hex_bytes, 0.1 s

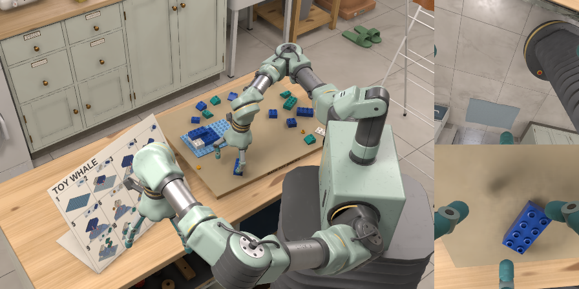R 64 1307 1319, -13 99 2, 98 13 -18, 85, tips 0 -51 147, 44 26 147, -44 25 147. L -126 1054 813, 0 100 0, 10 0 99, 142, tips 0 82 147, 71 -41 147, -71 -41 147. Base. Camera 2253, 1 68 73, 100 -1 0

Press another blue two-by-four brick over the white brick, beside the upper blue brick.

80080080080080080064E800800800800800800800800800800800800800800800000800800800800800800800800800800800800
